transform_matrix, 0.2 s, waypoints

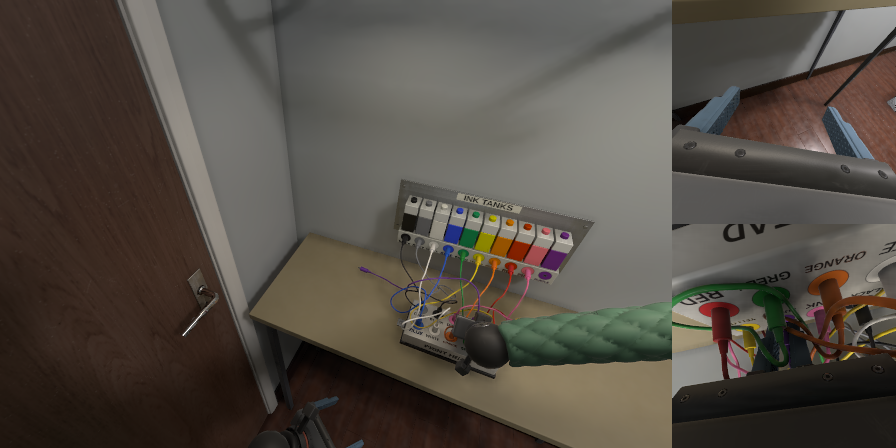R 628 -339 920, 67 -24 -70, 35 94 2, 13. L 417 -6 813, 48 -72 -50, -83 -56 0, 100. Base. Camera 141 1 1673, 76 4 -65, 4 -100 0
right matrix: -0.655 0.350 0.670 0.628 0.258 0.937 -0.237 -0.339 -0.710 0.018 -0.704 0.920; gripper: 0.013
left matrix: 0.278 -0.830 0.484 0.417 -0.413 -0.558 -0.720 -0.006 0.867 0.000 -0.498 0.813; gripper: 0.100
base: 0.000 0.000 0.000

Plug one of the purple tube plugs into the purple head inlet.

right matrix: -0.665 0.359 0.655 0.628 0.264 0.933 -0.243 -0.339 -0.698 0.011 -0.716 0.911; gripper: 0.000
left matrix: 0.278 -0.830 0.483 0.417 -0.413 -0.558 -0.720 -0.006 0.867 0.000 -0.498 0.813
